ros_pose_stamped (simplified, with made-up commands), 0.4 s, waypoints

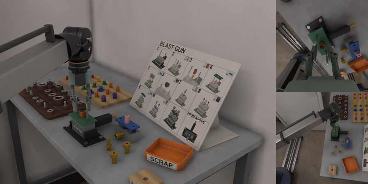R 867 505 106, 0 0 -100, 90 -43 0, 31. Camera 447 -315 522, 58 72 -37, 78 -63 1
pose: {position: {x: 0.8668, y: 0.5050, z: 0.1058}, orientation: {x: 0.847, y: 0.532, z: -0.002, w: 0.000}}
gripper: {position: 0.0308}

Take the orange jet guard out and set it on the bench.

pose: {position: {x: 0.8668, y: 0.5050, z: 0.0898}, orientation: {x: 0.847, y: 0.532, z: -0.002, w: 0.000}}
